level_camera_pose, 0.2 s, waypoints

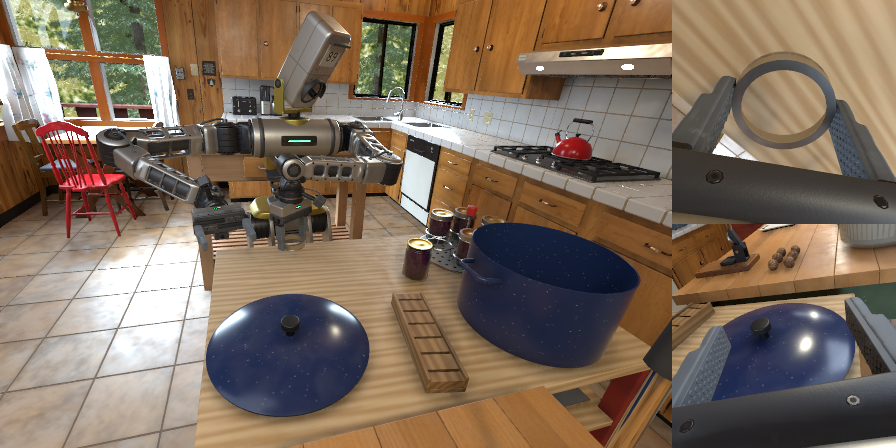R -208 320 618, 49 8 -87, -87 0 -49, 88. L -100 415 811, 1 100 3, -61 3 -79, 70. Base. Camera 482, 2 41 91, 100 -5 0
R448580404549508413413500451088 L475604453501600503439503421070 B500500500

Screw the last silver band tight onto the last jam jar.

R475586417551511415414500448088 L504596447506600508492509401057
